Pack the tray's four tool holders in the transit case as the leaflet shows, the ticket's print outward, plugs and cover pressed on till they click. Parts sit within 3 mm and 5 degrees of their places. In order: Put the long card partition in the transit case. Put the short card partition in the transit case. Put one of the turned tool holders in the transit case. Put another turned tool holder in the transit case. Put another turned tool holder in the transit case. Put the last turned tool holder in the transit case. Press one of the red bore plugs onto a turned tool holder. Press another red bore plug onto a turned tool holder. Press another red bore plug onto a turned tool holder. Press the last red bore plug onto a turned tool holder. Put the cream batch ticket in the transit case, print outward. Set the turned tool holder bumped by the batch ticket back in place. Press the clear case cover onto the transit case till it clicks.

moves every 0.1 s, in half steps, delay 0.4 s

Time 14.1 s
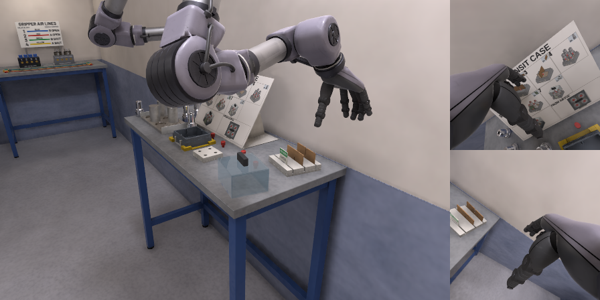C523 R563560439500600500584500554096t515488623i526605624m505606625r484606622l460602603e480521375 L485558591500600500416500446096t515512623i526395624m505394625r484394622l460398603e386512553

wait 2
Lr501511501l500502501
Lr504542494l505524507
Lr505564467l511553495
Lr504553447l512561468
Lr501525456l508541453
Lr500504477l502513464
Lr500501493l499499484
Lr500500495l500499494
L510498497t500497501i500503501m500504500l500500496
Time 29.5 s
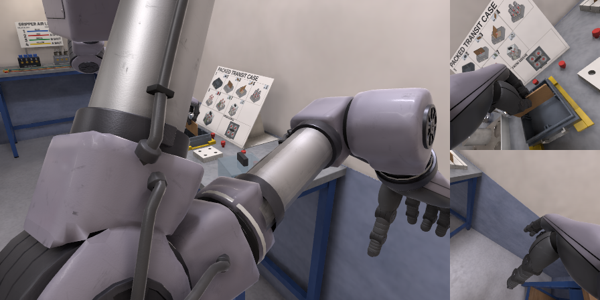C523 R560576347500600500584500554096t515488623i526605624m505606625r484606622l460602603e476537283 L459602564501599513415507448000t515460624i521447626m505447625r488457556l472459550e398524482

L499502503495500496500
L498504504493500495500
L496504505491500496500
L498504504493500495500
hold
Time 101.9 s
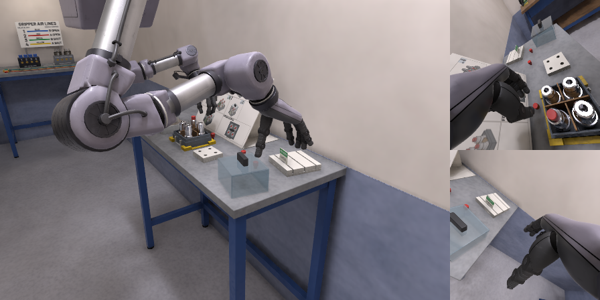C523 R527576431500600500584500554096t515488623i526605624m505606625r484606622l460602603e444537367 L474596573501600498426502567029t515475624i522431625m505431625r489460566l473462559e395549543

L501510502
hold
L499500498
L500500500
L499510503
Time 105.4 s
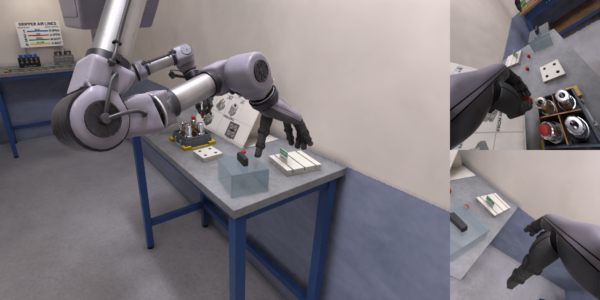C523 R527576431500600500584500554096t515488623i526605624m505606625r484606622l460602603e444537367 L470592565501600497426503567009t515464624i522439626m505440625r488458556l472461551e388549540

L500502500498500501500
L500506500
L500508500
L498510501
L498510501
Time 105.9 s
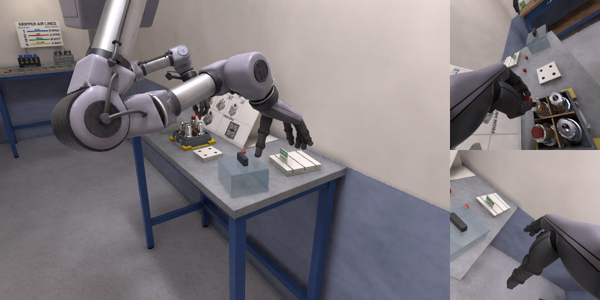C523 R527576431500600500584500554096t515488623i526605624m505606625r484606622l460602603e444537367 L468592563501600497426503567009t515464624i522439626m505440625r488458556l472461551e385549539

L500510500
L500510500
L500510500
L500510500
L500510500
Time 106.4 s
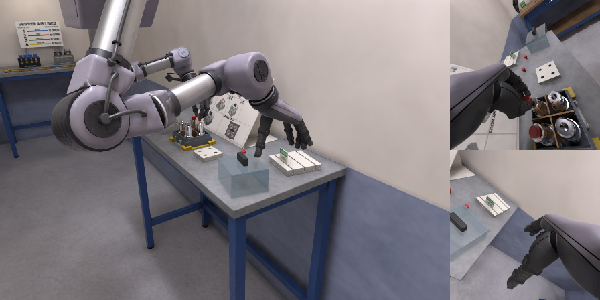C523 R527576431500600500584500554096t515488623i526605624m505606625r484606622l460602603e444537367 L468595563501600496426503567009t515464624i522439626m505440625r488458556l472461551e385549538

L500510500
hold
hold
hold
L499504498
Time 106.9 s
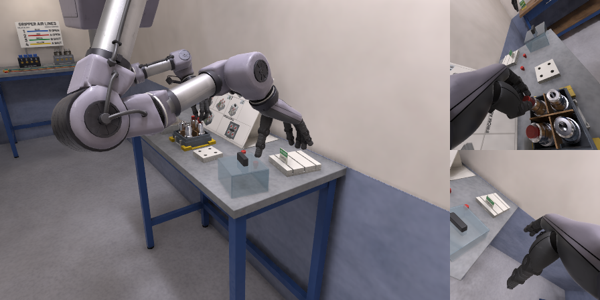C523 R527576431500600500584500554096t515488623i526605624m505606625r484606622l460602603e444537367 L468597563501600496426503567009t515464624i522439626m505440625r488458556l472461551e386550537

L497508499
L496512498
L495514499
L495516499
L494520497
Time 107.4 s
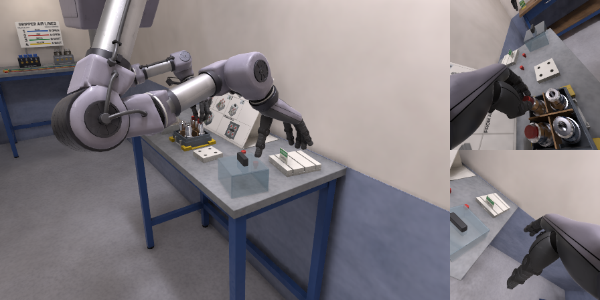C523 R527576431500600500584500554096t515488623i526605624m505606625r484606622l460602603e444537367 L468598563501600496426503567009t515464624i522439626m505440625r488458556l472461551e386550537

L494520497t505465481i498521491r500499500l500499500
hold
L494514497
L496508498
L497504499
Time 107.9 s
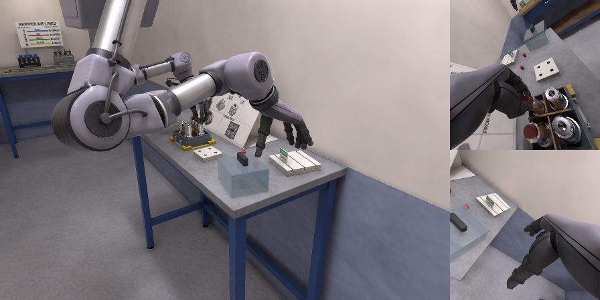C523 R527576431500600500584500554096t515488623i526605624m505606625r484606622l460602603e444537367 L468599563502600496426504567009t515464624i522439626m505440625r488458556l472461551e386550536

L500500500
hold
L500500500
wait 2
Lt502481493i499511497m500510496
Lt500499500i500501500m500501500
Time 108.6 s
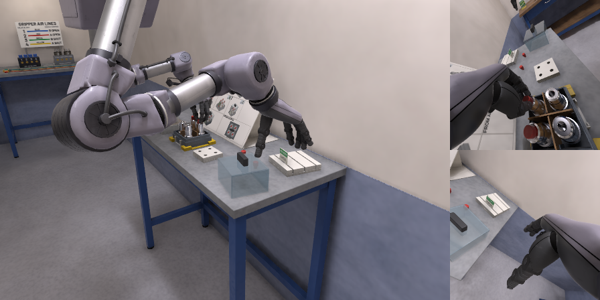C523 R527576431500600500584500554096t515488623i526605624m505606625r484606622l460602603e444537367 L468599563501600496426503567009t515464623i522439626m505440625r488457556l472460551e386550537

Lt500501500i500499500m500499500
hold
Lt500500499i500499499m500499499
Lm500499500
Lt500504500i500496500m500495500
Lt500506500i500495500m500494500r500502504l500502504
Lt500506501i500496500r500503506l501503505
Lt500503501i500499500m500499500r500502507l501502506
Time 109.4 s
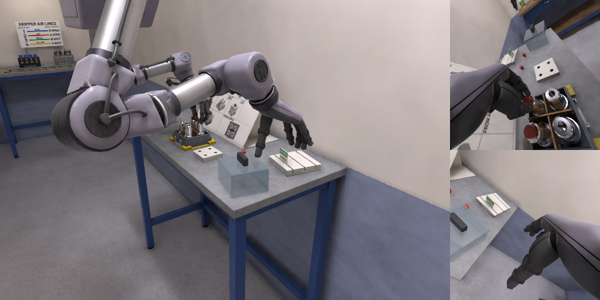C523 R527576431500600500584500554096t515488623i526605624m505606625r484606622l460602603e444537367 L468599563501600496426503567014t515467624i522437626m505438625r488457556l472460551e387550537

L501490502i500501500m500501500r500501506l500501505
L502474503499498498500r500500504
L509462508500496500500t500503500i500498500m500498500r500500503
L518458515500492500500
L531460526502488499500
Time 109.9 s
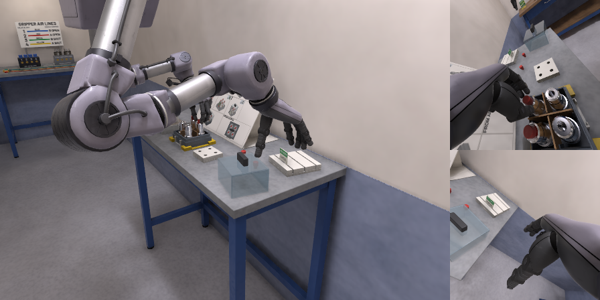C523 R527576431500600500584500554096t515488623i526605624m505606625r484606622l460602603e444537367 L468599563501600496426503567025t515473624i522432625m505432625r489460561l473462556e387550536

L539466536503484501500m500499500
L540472535501484502500
L537476529500486500500
L524486521502490499500
hold
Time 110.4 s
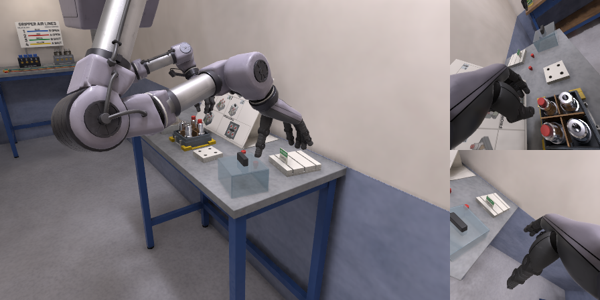C523 R527576431500600500584500554096t515488623i526605624m505606625r484606622l460602603e444537367 L472589567501600497421503562029t515476624i522431626m505431625r489460566l473462559e388549541

L501500502500500500500
hold
hold
B499498500
B496492500
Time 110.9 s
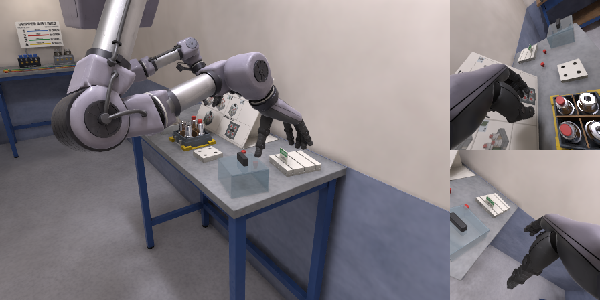C523 R527576431500600500584500554096t515488623i526605624m505606625r484606622l460602603e444537367 L479585573501600497416503554030t515476624i522431626m505431625r489460566l473462559e395549544

L501500497 B492483500
B488473500
B484463500
B481455499
B478450499
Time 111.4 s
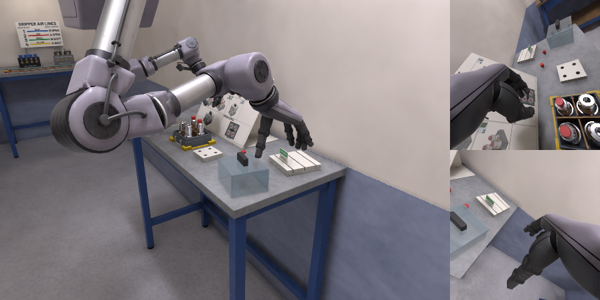C523 R527576429500600500584500554096t515488623i526605624m505606625r484606622l460602603e444537366 L479585571501600497416502555030t515476624i522431626m505431625r489460566l473462559e395549543

B476446500
B473441500
B472437500
B472436499
B472436499
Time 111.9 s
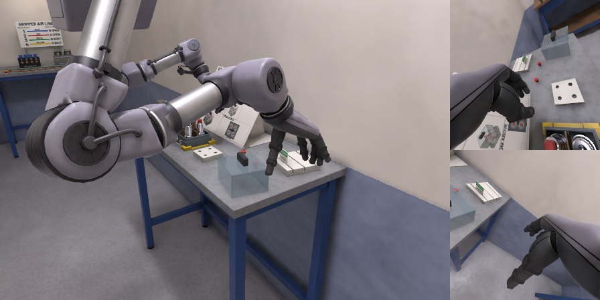C523 R531576405500600500584500554096t515488623i526605624m505606625r484606622l460602603e447537344 L483585547501600497417503555030t515476624i522431626m505431625r489460566l473462559e399549521

B473440499
B474443500
B476446500
B479452500
B482459500
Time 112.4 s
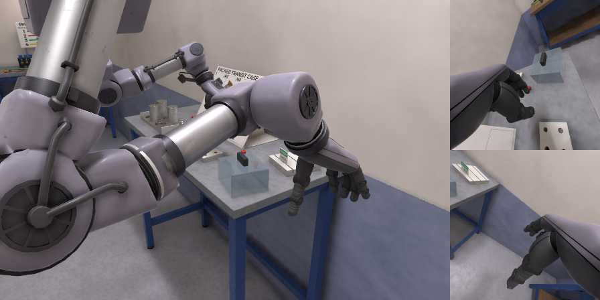C523 R537576368500600500584500554096t515488623i526605624m505606625r484606622l460602603e453537308 L489585510501600497417503555030t515476624i522431626m505431625r489460566l473462559e404549485

B485466500
B488474499
B492483499
hold
hold
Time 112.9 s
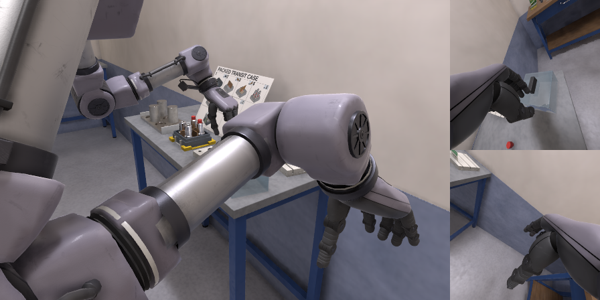C523 R541576340500600500584500554096t515488623i526605624m505606625r484606622l460602603e457537278 L493585482501600497417503555030t515476624i522431626m505431625r489460566l473462559e409549455

hold
hold
hold
hold
hold
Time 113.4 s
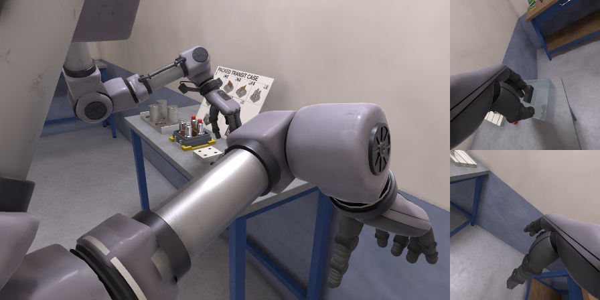C523 R542576334500600500585500553096t515488623i526605624m505606625r484606622l460602603e458537270 L494585476501600497417502555030t515476624i522431626m505431625r489460566l473462559e410549447

L518508515500492500500
L537518532501486502500
L557526551503478501500
L564534560503472501500
L570540566503470501500
L571546563503472501500
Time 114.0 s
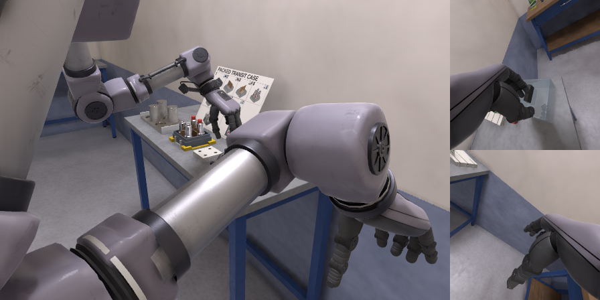C523 R542576334500600500585500553096t515488623i526605624m505606625r484606622l460602603e458537270 L494585476501600497416503555030t515476624i522431626m505431625r489460566l473462559e411549447

L562558557504474500500
L549568546504478500500
L533568530503486501500
L520556519503492501500
L508532507
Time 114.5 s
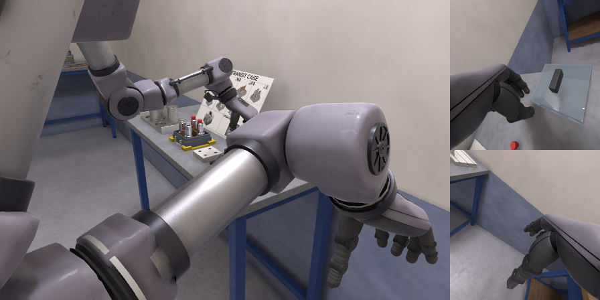C523 R542576334500600500585500553096t515488623i526605624m505606625r484606622l460602603e458537270 L510594490500600498406501535030t515476624i522431626m505431625r489460566l473462559e431548449

hold
hold
hold
hold
hold
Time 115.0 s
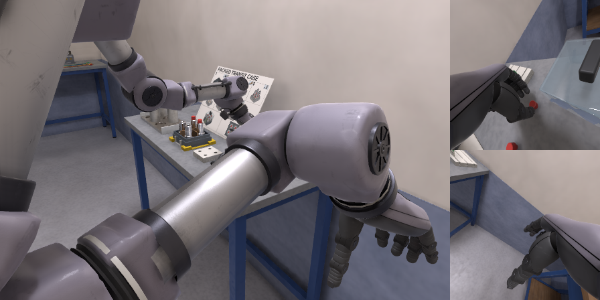C523 R542576334500600500585500553096t515488623i526605624m505606625r484606622l460602603e458537270 L521610499500600499402500521030t515476624i522431626m505431625r489460566l473462559e444544451

L499500503
hold
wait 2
L499510503502500499500
L499522503
L500526500
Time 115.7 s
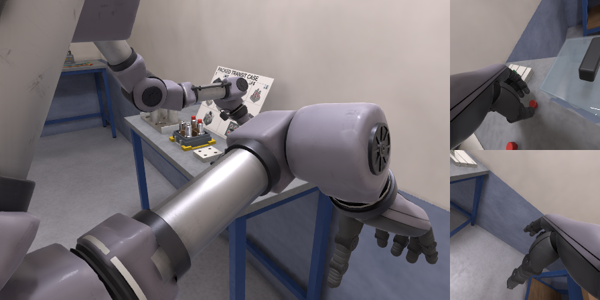C523 R542576334500600500585500553096t515488623i526605624m505606625r484606622l460602603e458537270 L520610500500600500402500521030t515476624i522431626m505431625r489460566l473462559e444544451

L500524500t500498500i500503500m500502500
L501522502t500494500i499506500m500505500
L500520500m500505500
L500512500501500502500t500495500i499506500m500505500
Lt500496500i499506500m500506500
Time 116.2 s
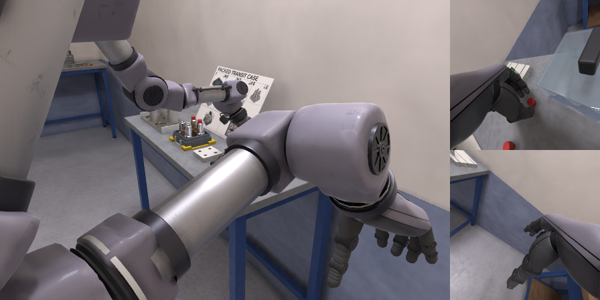C523 R542576334500600500585500553096t515488623i526605624m505606625r484606622l460602603e458537270 L520614500500600500402500521030t515476624i522431626m505431625r489460566l473462559e445543451

Lt500496500i499506500m500505500
Lt500498500i500503500m500506500
Lt501500500i500501499m500506500
Lt501491498i499507498m500504498
Lt503476492i499513496m500508495r500500497l500500498
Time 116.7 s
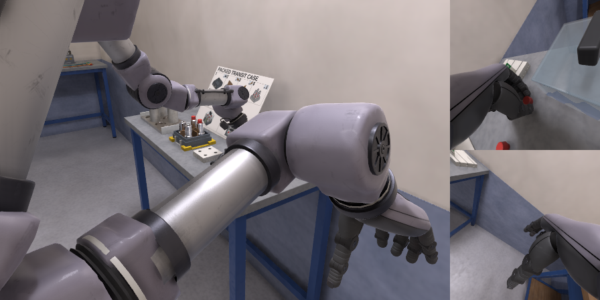C523 R542576334500600500585500553096t515488623i526605624m505606625r484606622l460602603e458537270 L520618500500600500402500521016t515469625i522438626m505438626r489460566l473462559e447542451

Lt503468487i499516494m500511493
Lt503471488r500500497l500500497
Lt503472488i499517493m500513493r500500497
L498498501m500514493l500500498
L491482508500498500500r500500497l500500498
